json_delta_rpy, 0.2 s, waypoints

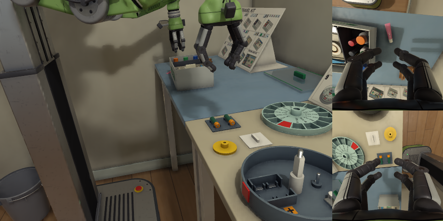R 434 -338 996, 0 0 -100, -100 7 0, 30, tips 19 -23 147, 18 23 147, -18 23 146, -18 -23 147. L 458 334 921, 3 0 -100, -5 100 -1, 27, tips 19 22 147, 18 -21 146, -18 -21 146, -18 21 147. Base. Camera 229 -894 1147, 10 91 -41, 98 -15 -11

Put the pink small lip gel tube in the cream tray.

{"right": {"position": {"x": 0.3, "y": 0.1, "z": -0.1}, "rotation": {"roll": -0.1, "pitch": 0.0, "yaw": 0.0}, "thumb": {"thumb_x": 0.0, "thumb_y": -0.2, "thumb_z": 0.0}, "index": {"index_x": 0.0, "index_y": -0.1, "index_z": 0.1}, "middle": {"middle_x": 0.0, "middle_y": 0.5, "middle_z": 0.0}, "ring": {"ring_x": 0.0, "ring_y": -1.0, "ring_z": -0.1}}, "left": {"position": {"x": 2.5, "y": 12.8, "z": -33.1}, "rotation": {"roll": 0.3, "pitch": 0.4, "yaw": 10.9}, "thumb": {"thumb_x": 0.0, "thumb_y": 0.1, "thumb_z": 0.0}, "index": {"index_x": 0.0, "index_y": -0.1, "index_z": -0.1}, "middle": {"middle_x": 0.0, "middle_y": -0.1, "middle_z": 0.0}, "ring": {"ring_x": 0.0, "ring_y": 0.1, "ring_z": 0.0}}}
